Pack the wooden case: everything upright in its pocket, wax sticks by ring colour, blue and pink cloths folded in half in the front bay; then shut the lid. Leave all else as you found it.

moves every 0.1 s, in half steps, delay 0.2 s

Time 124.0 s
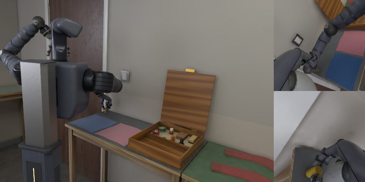C513 R440632653500600500587500550016t515528625i524561626m506558626r490540566l478539559e466568577 L372522577504600498403503474096t515512623i521394624m504394625r487393622l472396602e290529579

Rt500511498i499494499m500500499r500500497l501500497
Rt500508499i499496499m500498499
Rt501507498i499495498m500497498r500500497
Rt502508498i499494498m500496498r500500497l500500498
Rl501501498
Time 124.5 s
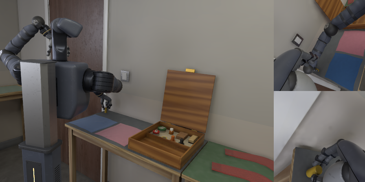C513 R440632653500600500587500550013t514531624i524559626m506559625r490540563l479539557e466568577 L372522577504600498403503474096t515512623i521394624m504394625r487393622l472396602e290529579

Rm500497499r500500497l501501498
Rr500500497l500501498
hold
Rr500501498l500500498
R500494500
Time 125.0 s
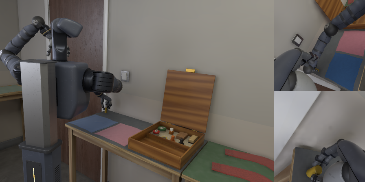C513 R440632653500600500587500550013t515531624i524559626m506559625r491540559l479540553e466568577 L372522577504600498403503474096t515512623i521394624m504394625r487393622l472396602e290529579

R499484498
R499476498r499501499l500501499
R499474498
R501470497
R504468494t502509498i498494498r500502499
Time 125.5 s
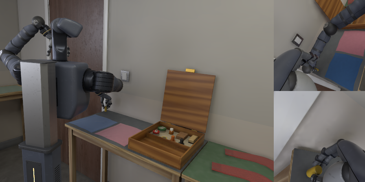C513 R440628653500600500587500550013t515531624i524559626m506559625r490541557l478541552e467566577 L372522577504600498403503474096t515512623i521394624m504394625r487393622l472396602e290529579

R506464489
R509456481
R515452474e540472498
R520454470
R529462460500498500500i499493498
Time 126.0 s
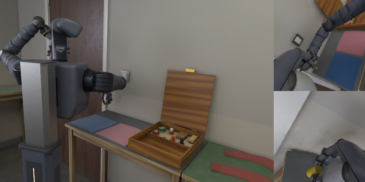C513 R442617649500600500587500550013t515531624i523560626m506559625r490543556l478541551e475561577 L372522577504600498403503474096t515512623i521394624m504394625r487393622l472396602e290529579

R541476448498494501500
R552486439498492501500
R559494434500492500500t502510497i499492497e587494463
R560498431500492500500t502512497m500497499e584492458
R560498431498492501500m500496499l500501499
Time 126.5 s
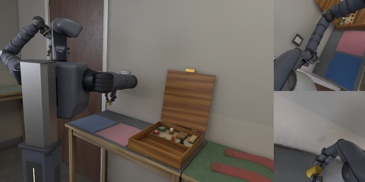C513 R454611634500600501584499554013t515531624i524559626m506559625r490543556l478541551e496558570 L373522577504600498403503474096t515512623i521394624m504394625r487393622l472396602e290529579

R558496432498492501500
R559496434498492501500i498491497
R561498433497492499500
R560498431499492498500
R558496432500492500500t502510498i498492498m500497499e565488427
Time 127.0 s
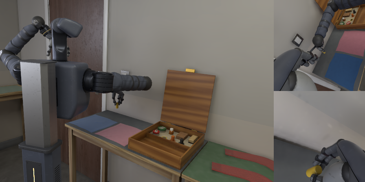C513 R470610615500600500580500561012t515531624i524559626m506558625r490543556l478542551e517557555 L373522577504600498403503474096t515512623i521394624m504394625r487393622l472396602e290529579

R559496434500490500500t502508498i498493498m500498499e559482423
R559496434498490501500
R560498431498492501500l500500501
R560498431500492500500
R559496434500492500500
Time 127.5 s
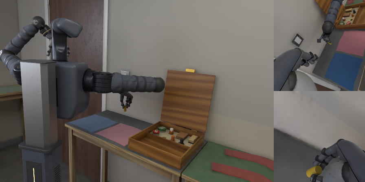C513 R486609597500600501574500567013t516531625i524559626m506558625r490543556l478542551e533554531 L373522577504600498403503474096t515512623i521394624m504394625r487393622l472396602e290529579

R559496434500492500500
R558496432500492500500
R558498432500492500500
R559498434498492501500
R560498436498494501500
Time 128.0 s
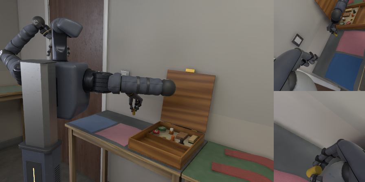C513 R502608578500600501569499573013t516531625i523559626m506558625r490543556l478542551e540551500 L373522577504600498403503474096t515512623i521394624m504394625r487393622l472396602e290529579

R560498437500496500500
R561498439500496500500
R560498442e470486393
R561498444500498500500
R562498446
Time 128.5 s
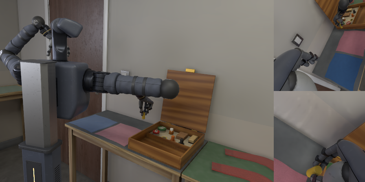C513 R519608560499600501565500576013t516531625i523559626m506558625r490543556l478542551e535546467 L373522577504600498403503474096t515512623i521394624m504394625r487393622l472396602e290529579

R562500446
R560500446
R560500446t501510497m500499499e457488440
R561500448t500509498e460490445
R559504449
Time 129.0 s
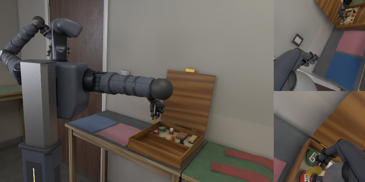C513 R536608545499600501565500576013t516531625i524559626m506558625r490543556l478542551e523542447 L373522577504600498403503474096t515512623i521394624m504394625r487393622l472396602e290529579

R556510452
R542520465
R522530480
R508536492t503508498i499493498m500498500
R502536499
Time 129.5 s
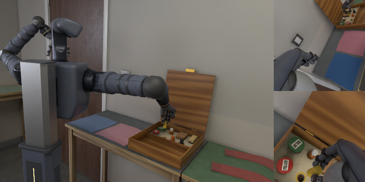C513 R548612534499600501565500576013t514531625i523559626m506559625r490543556l478542551e517539440 L373522577504600498403503474096t515512623i521394624m504394625r487393622l472396602e290529579

R500532500
R498526501
R498524501
R500524500
R500522500e504516505
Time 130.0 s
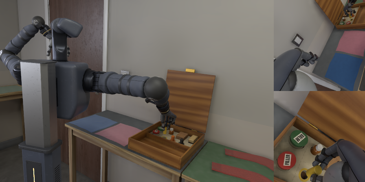C513 R548621534499600501565500576013t515531625i524559626m506559626r490543556l478542551e519541442 L373522577504600498403503474096t515512623i521394624m504394625r487393622l472396602e290529579

R500520500
R500514500
hold
hold
hold
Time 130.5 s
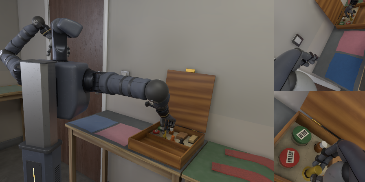C513 R548625534499600501565500576013t515531625i524559626m506559626r490543556l478542551e520544443 L373522577504600498403503474096t515512623i521394624m504394625r487393622l472396602e290529579

R500504500
R500510500
R501512502
R500510500
R500510500
R500510500
